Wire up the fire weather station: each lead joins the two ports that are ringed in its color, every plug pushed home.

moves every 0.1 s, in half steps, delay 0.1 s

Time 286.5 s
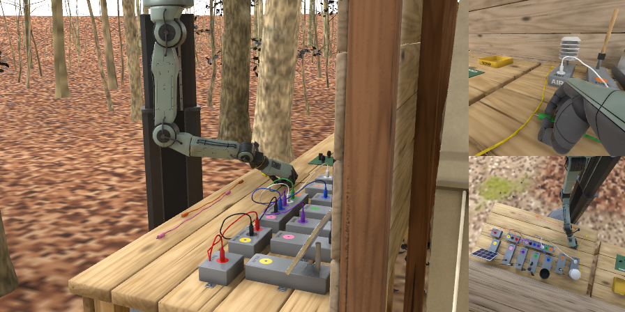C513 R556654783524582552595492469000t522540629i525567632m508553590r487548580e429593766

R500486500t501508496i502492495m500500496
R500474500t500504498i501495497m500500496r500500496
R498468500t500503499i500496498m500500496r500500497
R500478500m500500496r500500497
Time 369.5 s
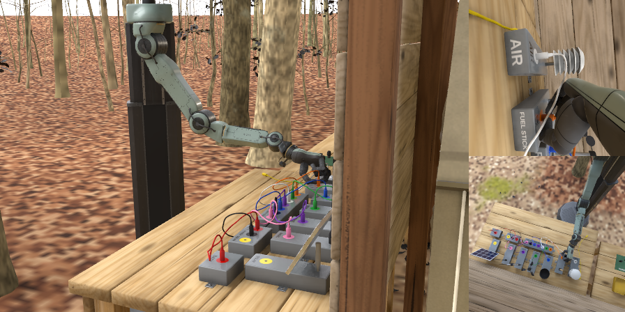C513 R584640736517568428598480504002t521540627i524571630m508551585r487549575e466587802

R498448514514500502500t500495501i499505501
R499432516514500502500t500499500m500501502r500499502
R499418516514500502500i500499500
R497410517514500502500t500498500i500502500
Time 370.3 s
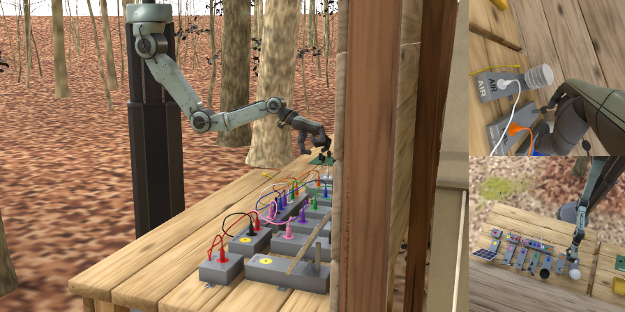C513 R582610746513587452599488504024t522526629i522586631m508552590r487548580e467585800

R463448560544482522500t496490513i497510513
R456468570546480523500t497493512i499507512
R453490572546480521500t498496508i500504507
R451510572546480521500t500499503
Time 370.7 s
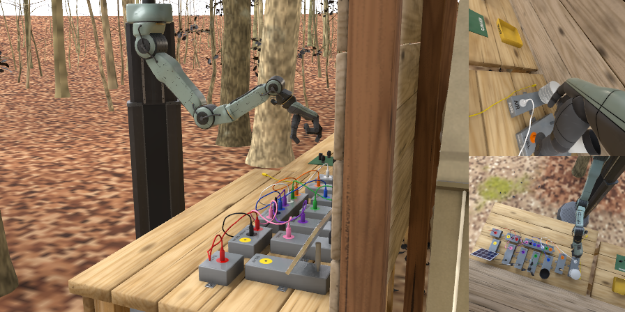C513 R574601761504599484599499517042t518514643i519599645m508552590r487548580e472580795

R452528568545478519500t500499501
R454540566547478517500t501501499i500498498
R453552564547476517500t502505492i500495492
R457558559547476517500t504509484i502492487
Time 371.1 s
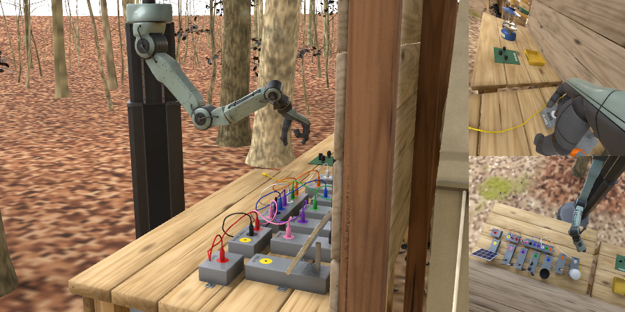C513 R563607778492598517594502534041t519515645i520598645m508552590r487548580e470580792

R460566555547476515500t503510486i502492488
R462572554546476511500t502509492i502492493
R462576553538480508500t500509497i501491497
R461576551527486506500t500506499i501494499
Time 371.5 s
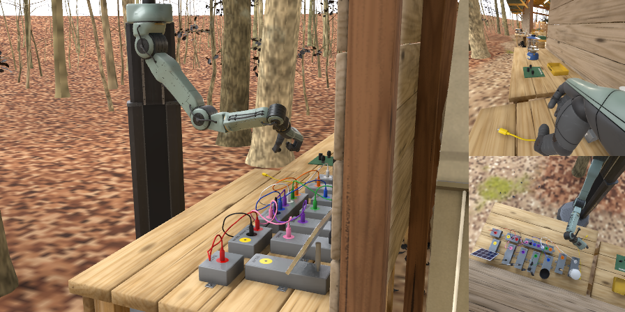C513 R554621792478586545586496551023t522528629i522586631m508552590r487548580e469580790

R462576553i501495500
R466572552504500501500
R470562543i500498500
R477546532500500500500t500501500
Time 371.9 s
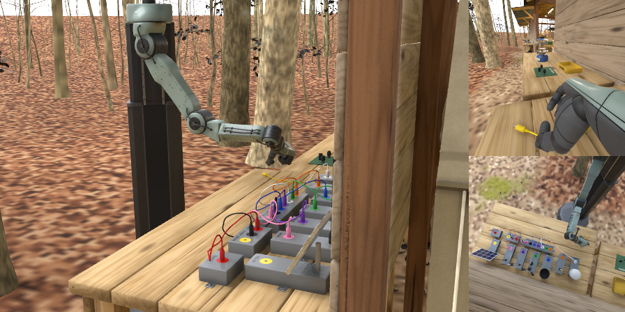C513 R546637804474581552584492554015t522532629i523580631m508552590r487548580e464585794

R487524518t500499500i500497499m500500499r500500499
Rt500499500i500499500m499500500r500501500
R500500500t500501500
Ri500501500
R498502500
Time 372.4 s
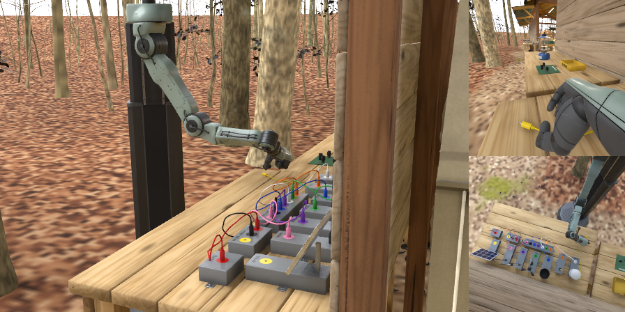C513 R544642807474582552584492554013t522533629i523578631m507552589r487549580e460589797

R491510509500498500500r500499500
R483520521
R477530532500496500500
R472538541
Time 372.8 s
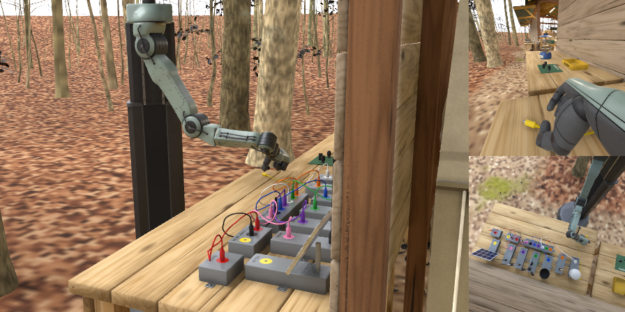C513 R541645810473582551583492555013t522534629i523579630m507552589r487548580e459590799

R477536534500498500500
R483530519500498500500
R491522509
R497518507t500501500i500499500
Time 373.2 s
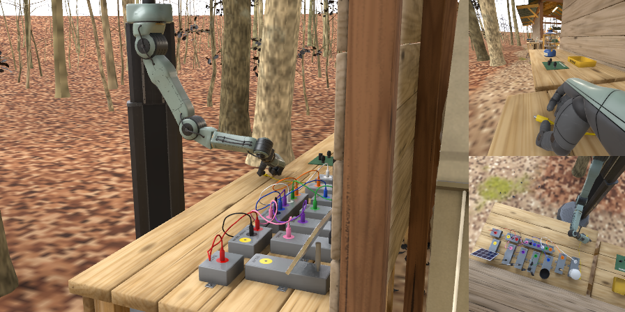C513 R537651816472582551582492557013t522534629i523579630m507552589r487548580e455593802

R498510502t500505500i500495500
R500504500
R500502500i501495500
Ri501495500
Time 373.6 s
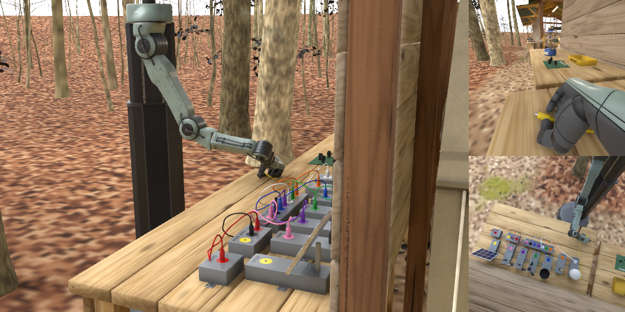C513 R537654817472582551582492557007t522538629i524575631m507552589r487548580e455593803

Rt500501500i501495500
Rt500502500i500495500
Rt500502500i500495500
Rt500504500i500495500
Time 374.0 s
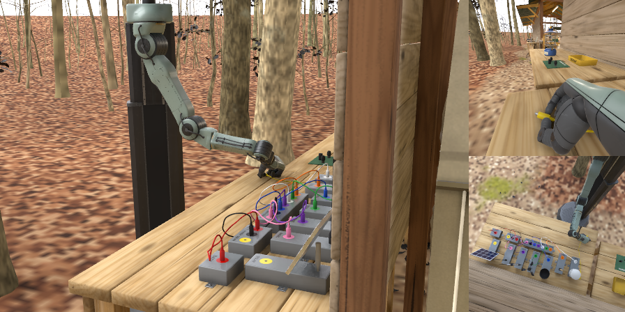C513 R537654817472582551582492557002t522540629i524569631m507552589r487548580e455593803

Rt500499500i500499500
Rt501503498i501497497m501500499r500500499
R498496500t501506496i502493495m501500496r500500496
R498486500t501509496i502492495
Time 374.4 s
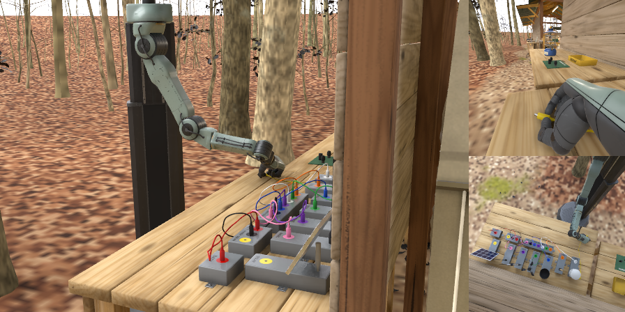C513 R537654817472582551582492557000t523540628i525568630m508552589r487548579e455593803

R500474500t500508496i501493496m500500496r500500496
R500468500t500505498i500495498m500500496r500500497
R500478500m500500496r500500497
R500490500t500504499m500500496r500501497
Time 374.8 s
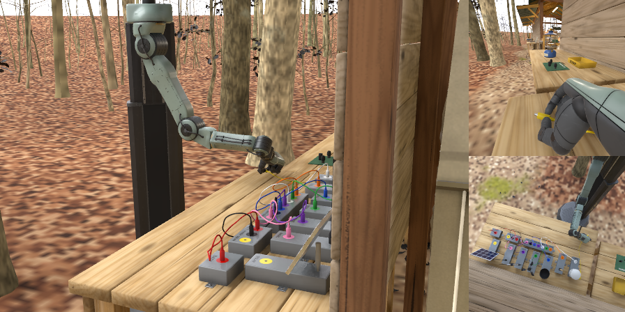C513 R537649817472582551582492557000t523541628i525568631m508552584r487548574e453594803

R500498500m500500496r500501497
Rm500500496r500501497
R500498500500498498500
R494478503494492487500i501496498m500501498r500501498
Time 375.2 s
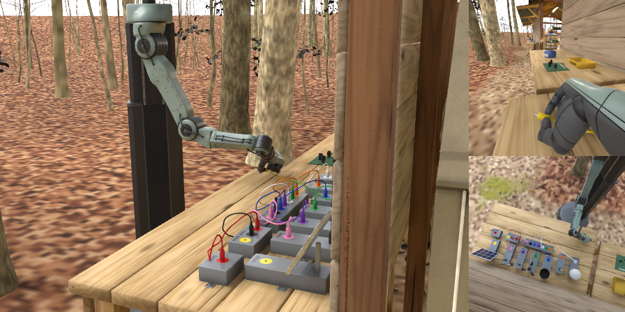C513 R537648817472582551582492557000t522540629i524567631m508552578r487549570e453594803

R487456506489484471500
R478446512486478460500t501505498i501495497m500501499r500502498
R468442515483474456500t501506498i501494497
R464442516483474454500t501507497i501493496
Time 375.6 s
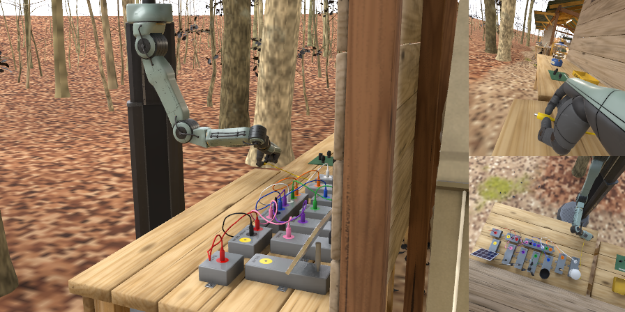C513 R534639818487591539570481568001t523541629i525567631m508553576r487551568e447597807

R464442516482472452500t500508497i501492496
R462444516482472452500t501509496i502491495
R460446516483472454500t501510495
R460448516483472454500
